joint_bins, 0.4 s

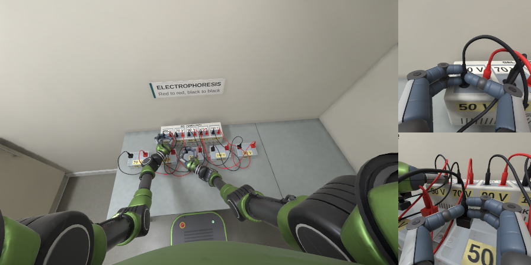R joints -23 10 34 133 -56 -64, 551 41 906, 94 34 5, 34 -94 6, 3, tips 0 -9 126, 12 11 131, -12 10 130. L joints 4 5 58 107 -46 -32, 652 173 944, 100 0 -9, -1 -99 -11, 2, tips 0 8 126, 12 -11 130, -12 -11 130. Torso joints 790. Base. Camera 94 -7 1783, 55 -5 -83, -9 -100 0

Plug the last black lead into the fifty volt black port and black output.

128 114 163 113 146 152 36 128 110 137 128 145 134 128 145 134 128 127 129 128 128 128 0 128 128 128 128 128 128 128 128 128 128 128 128 128
